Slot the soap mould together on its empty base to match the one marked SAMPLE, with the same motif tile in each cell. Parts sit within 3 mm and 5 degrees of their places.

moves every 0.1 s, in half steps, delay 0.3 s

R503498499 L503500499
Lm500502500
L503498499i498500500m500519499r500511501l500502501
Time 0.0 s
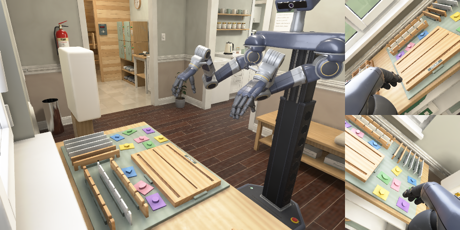C521 R518584549500600500414501450096t515488623i521606624m504606625r487607622l472604602e563582618 L572580467500600500586500550096t515512623i521394624m504394625r487393622l472396602e614575534

Li496500500m500544485r500542494l502524507
Li495500500m501555462r502563467l506554496
Lm502541456r503551448l507561468
Li498500500m502518469l505539455
Lm501504487l501511465
Lm500501494l500499484
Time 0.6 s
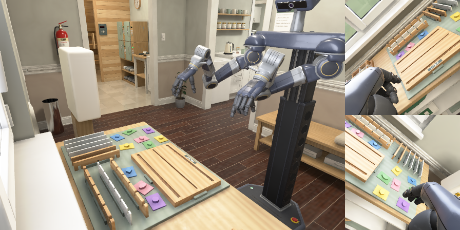C521 R518584549500600500414501450096t515488623i521606624m504606625r487607622l472604602e563582618 L572580467500600500586500550073t515512623i516395624m505452591r489457591l477450598e614575534

Lt500499500i500501500m500500495r500499495l500499494
R517500514498500503500 Lt500491501i500509501l501500497
R536504536495500508500 Lt500487501i500511501
R554508557493500514500 Lt500486499i500515495r500500499
R568512568491500518500 Lt500488493i500514489
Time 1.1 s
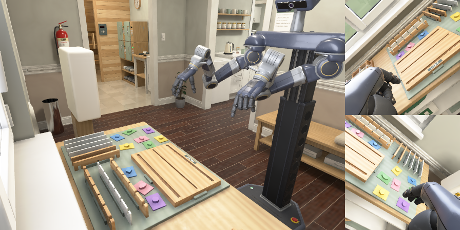C521 R519584550500600500414499450096t515488623i521606624m504606625r487607622l472604602e564583619 L572580467500600500586500550067t515509624i516398625m506456574r490460567l479461560e614575534

R574518573491500518500e617574536 Lt500487486i500514483
R575524568491500518500e646578514 Lt501489485i501511488
R563522553490500515500e647572479 Lt501489489i500504494
R545518534492500512500e617554457 Lt500495495i500503499
R532516521496500509500e592540443 Li500503500
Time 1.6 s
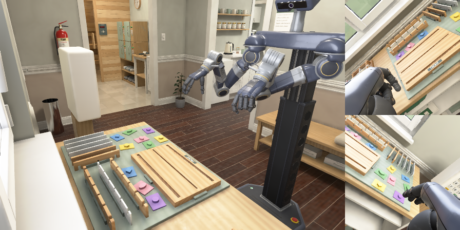C521 R536588568483598490415481451096t515488623i521606624m504606625r487607622l472604602e594602627 L572579467500600500587500550033t516487612i516422609m506456574r490460566l479461560e614575534

R527516520497500508500e586532420 Lt500498499i500502499
R527516520496500507500e582524386 Lt501494498i501505498m500500498r500500498l500499498
R529514521496500507500e573512349 Lt500499499i500502499m500501500r500500499l500500499
R530516520497500508500 Lt500497499i501505499m500500498r500500498l500500498
R531522518496500509500 Lt500502501i500498501m500500501r500500501l500500501
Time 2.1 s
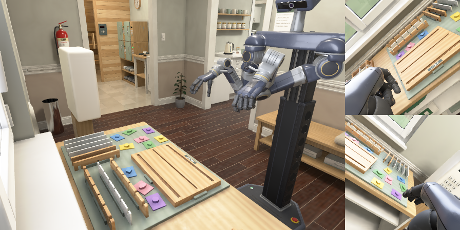C521 R544593575474595484417469453096t515488623i521606624m504606625r487607622l472604602e623614605 L572580467500600500586500550023t516480606i517427607m506456574r490460566l479461560e614575534

R532524516496498509500 Ll500500501
R532526516497498508500e538458413
R533528519496500507500e532460433 Lm500500501
R544540524497500505500e537456440
R556558527e548456455
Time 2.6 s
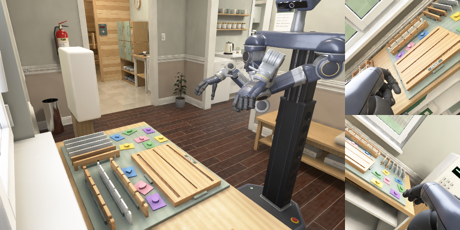C521 R552598580465592480421460454096t515488623i521606624m504606625r487607622l472604602e637606565 L573580466500600500586500550023t517480606i517427607m506457574r490460566l479461559e614575534

R560572522504500493500e559464479
R557578518511500483500e553470492
R554580512515500477500e538470486
R551584507515500474500e528468480
R548586503514500475500e525468480
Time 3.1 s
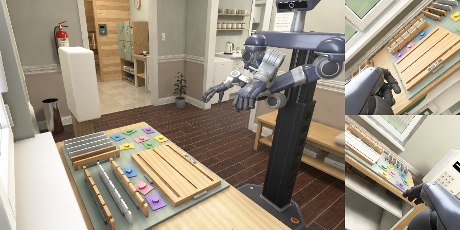C521 R566615586468593481420463454096t515488623i521606624m504606625r487607622l472604602e649594554 L573580467500600500586500550023t517480607i517427608m506457574r490460566l479461559e614575534

R549586501514500478500e523468484
R549586501513500480500e517474485
R549584501511500479500e512480489
R545576501509500482500e510484492
R538564501509500487500e506488494
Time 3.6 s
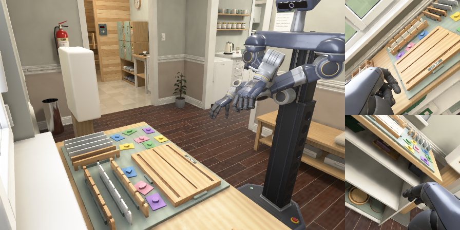C521 R581640587489599494414487450096t515488623i521606624m504606625r487607622l472604602e656586549 L573580466500600500586500550023t517480607i517427608m506457574r490460566l479461559e614575534

R523540501505500492500e503494495
R510514499502500497500
hold
hold
hold
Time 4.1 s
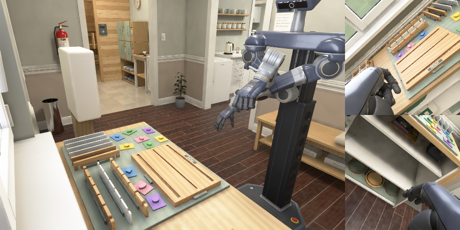C521 R589654587500600500414500450096t515488623i521606624m504606625r487607622l472604602e657583548 L573580466500600500586500550023t517480607i517427608m506457574r490460566l479461559e614575534

hold
hold
L503498502
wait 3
L503498499
L504494493499498502500
L506488487495494504500e501512484
L506482480492492505500e501524472
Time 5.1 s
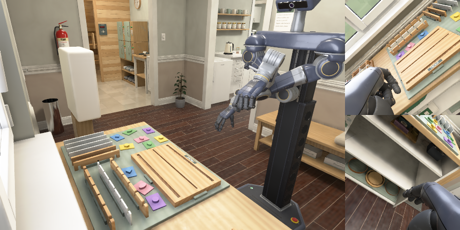C521 R589654587500600500413500450096t515488623i521606624m504606625r487607622l472604602e657583548 L573579467500600500586500550023t517480607i517427608m506457574r490460566l479461559e614575534

L509478472490490505500e502528463
L511476469488488507500e505532456
L513474470487488508500e510538449
R503500502 L514474471485488509500e514542442
L514478475484488506500e522544438
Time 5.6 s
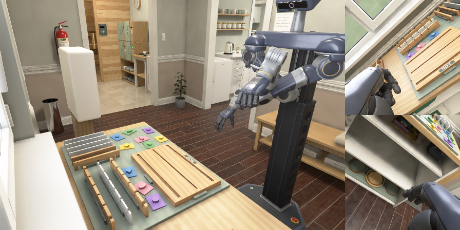C521 R589654587500600500413500450096t515488623i521606624m504606625r487607622l472604602e657583548 L574574460496600492582508557023t517480607i517427608m506457574r490460566l479461559e614581526

R502498501 L514486483485490505500e528544435
L515496488487494506500e537546436
L515508495489496502500e543546438
L514520504491496499500e551544440
L516530513494498498500e557540446
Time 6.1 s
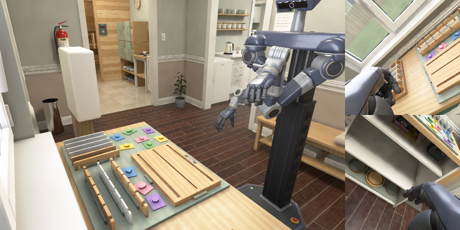C521 R589654587500600500414500450096t515488623i521606624m504606625r487607622l472604602e657583548 L577570453491597477575522562023t517480607i517427608m506457574r490460566l479461559e621593509

L517542521499500494500e561538454
L519552526503502492500e562532460
L520560532505504492500e563530470
L524562537510502492500e562526478
L526560541513502492500e558522485
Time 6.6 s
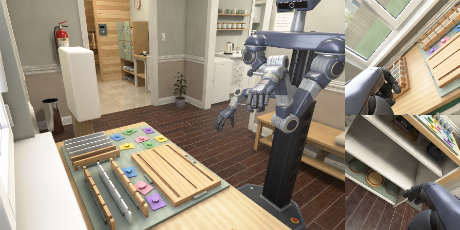C521 R589654587500600500413500450096t515488623i521606624m504606625r487607622l472604602e657583548 L582580457496596473575521562023t517480607i517427608m506457574r490460566l479461559e637604495

L526558541513502492500e552518491
L526554541514502490500e544514495
L525544538513502492500e537510498
L521536533512502493500e531508501
L516528527509502494500e522506503
